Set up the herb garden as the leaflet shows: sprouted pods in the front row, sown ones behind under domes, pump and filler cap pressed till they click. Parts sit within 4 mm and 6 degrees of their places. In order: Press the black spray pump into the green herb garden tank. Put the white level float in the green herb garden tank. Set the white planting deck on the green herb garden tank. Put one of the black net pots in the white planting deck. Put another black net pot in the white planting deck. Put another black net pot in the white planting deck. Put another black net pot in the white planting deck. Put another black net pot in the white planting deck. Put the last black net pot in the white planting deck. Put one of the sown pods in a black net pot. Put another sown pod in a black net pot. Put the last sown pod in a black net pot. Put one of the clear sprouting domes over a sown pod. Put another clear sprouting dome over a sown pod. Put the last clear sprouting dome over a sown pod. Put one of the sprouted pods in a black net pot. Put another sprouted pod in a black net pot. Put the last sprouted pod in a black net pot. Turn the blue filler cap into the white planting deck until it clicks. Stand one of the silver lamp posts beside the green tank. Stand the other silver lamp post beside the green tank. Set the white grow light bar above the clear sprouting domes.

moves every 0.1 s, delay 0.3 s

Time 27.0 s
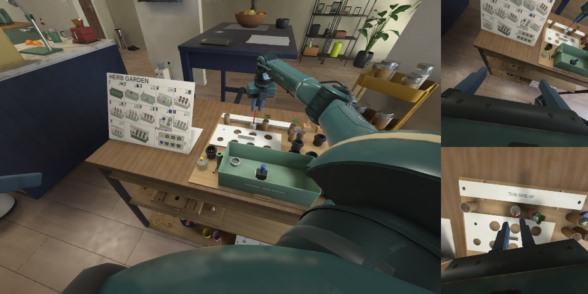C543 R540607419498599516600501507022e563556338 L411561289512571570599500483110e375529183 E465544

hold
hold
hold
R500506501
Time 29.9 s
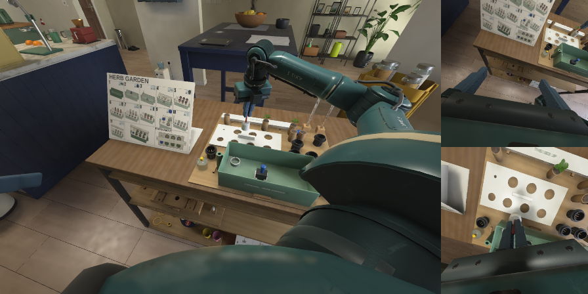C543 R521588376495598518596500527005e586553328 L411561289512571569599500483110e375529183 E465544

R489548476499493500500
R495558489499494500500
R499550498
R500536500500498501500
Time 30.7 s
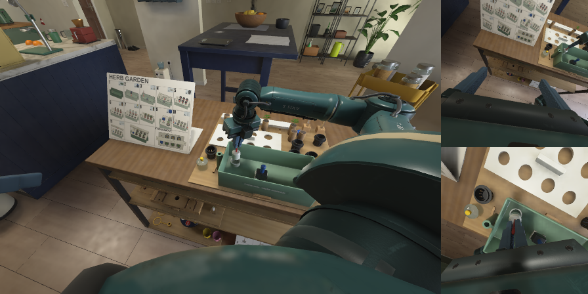C543 R513611360493598516591500541005e589558325 L411561289512571570599500483110e375529183 E465544

hold
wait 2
R500503501
R500507502501500500500
R500513502
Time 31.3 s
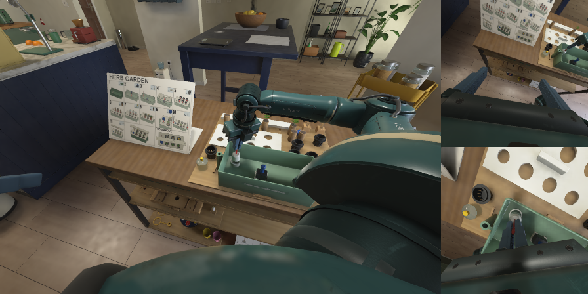C543 R513612360493598516591500541005e589558325 L411561289512571570599500483110e375529183 E465544

R500515501
R500514500
R500510500
hold
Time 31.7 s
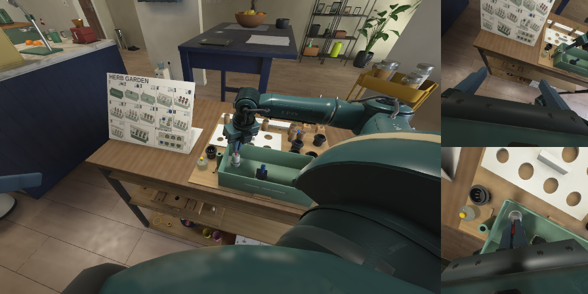C543 R514616360493598517591500541005e588559325 L411561289512571570599500483110e375529183 E465544

hold
R500500499
hold
R500500500500500500511
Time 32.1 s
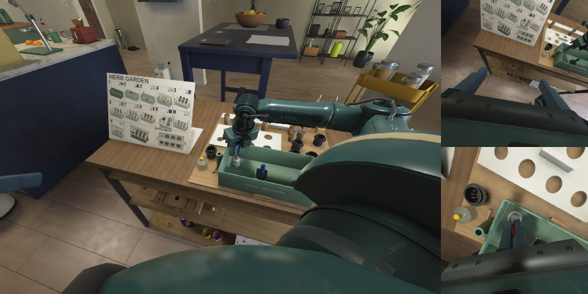C543 R514619360493598517591500541005e588560325 L411561289512571570599500483110e375529183 E465544

hold
hold
hold
R500499500
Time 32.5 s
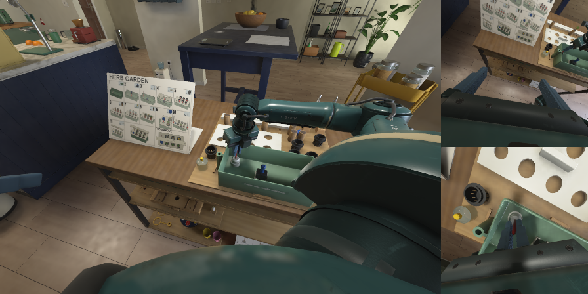C543 R514619360493598517591500541016e588560325 L411561289512571570599500483110e375529183 E465544

R500491500
R500481500
R500465501500499500500e501487502
R502454504499496500500
R508461518498487498500
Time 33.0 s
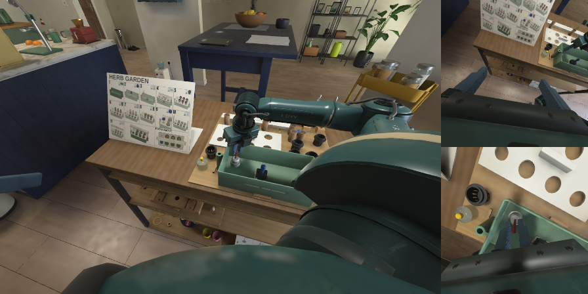C543 R513615360492598517591500541016e589559325 L411561289512571570599500483110e375529183 E465544

R514480532496479497512
R516504540495473496500
R516522540495471496500
R516532538496470495500
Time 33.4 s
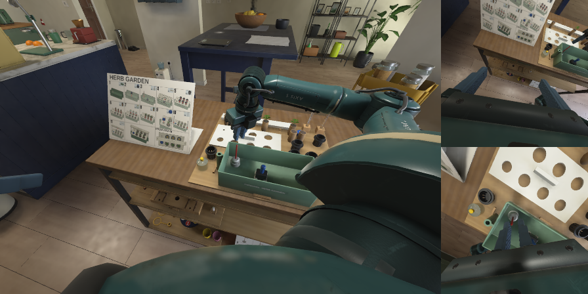C543 R516601365492599514586499552017e589555326 L411562289512571570599500483110e375530183 E465544

R517535538496470495500
R517536538497472495500
R516534538498475495500
R513527530500482496500
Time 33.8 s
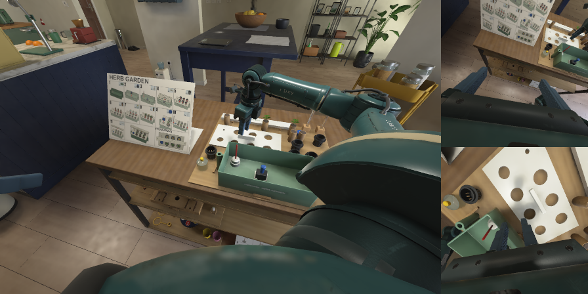C543 R523612383495600503553500585028e581559330 L411561289512571570599500483110e374530183 E465544

R508517519501490498500
R505509510501496499500
R502505505
hold
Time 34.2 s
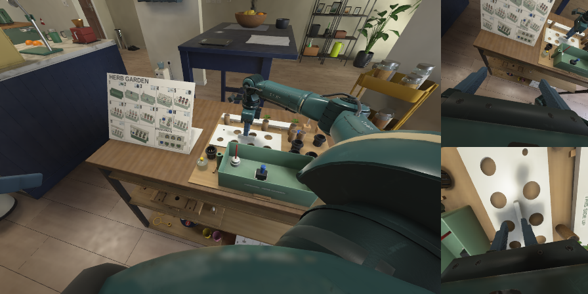C543 R529623395499600500529501596028e573563334 L411561289512571570599500483110e375530182 E465544

hold
hold
hold
hold
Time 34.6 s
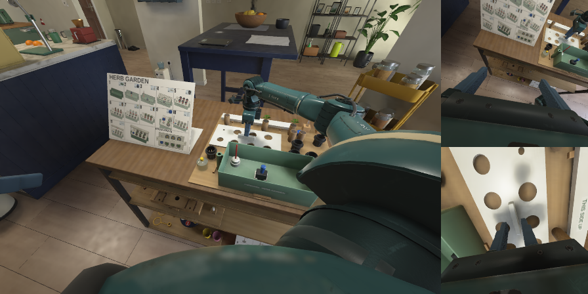C543 R529624396500600500528500596028e571563334 L411561289512571570599500483110e375530183 E465544

R501504501
R501509501
R501514500
R500517500500499501500
R500516500
R499512500500500500472
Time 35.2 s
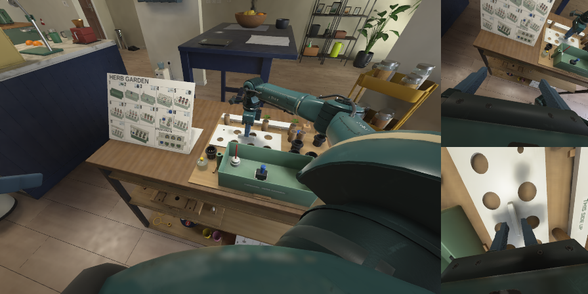C543 R529626397500600500528500596028e571564334 L411561289512571570599500483110e374530183 E465544

R499506500
R500502500
hold
hold
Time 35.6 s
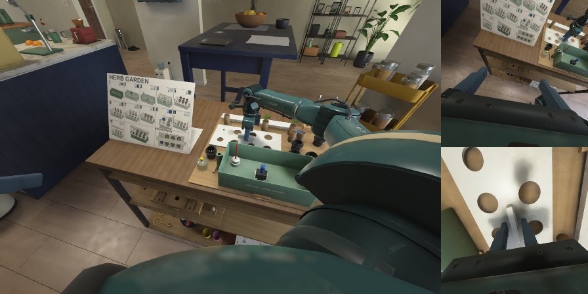C543 R529632396499600500528500596021e570566334 L411561289512571569599500483110e374530183 E465544

hold
R501498500
R501490500
R500477499
